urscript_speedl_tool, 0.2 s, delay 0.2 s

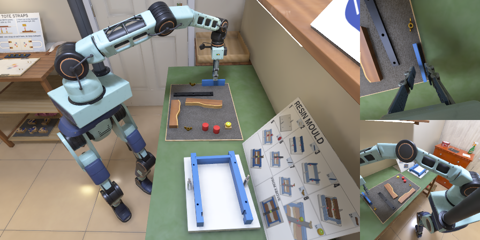R 180 627 1014, 1 100 0, 3 0 100, 32. Base. Camera 709, -3 70 72, 100 4 0

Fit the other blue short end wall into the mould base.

speedl(in_tool([-0.002, 0.010, 0.094, 0.00, 0.00, 0.00]), a=5)
rq_move(196)
set_base([0.000, 0.000, 0.00])
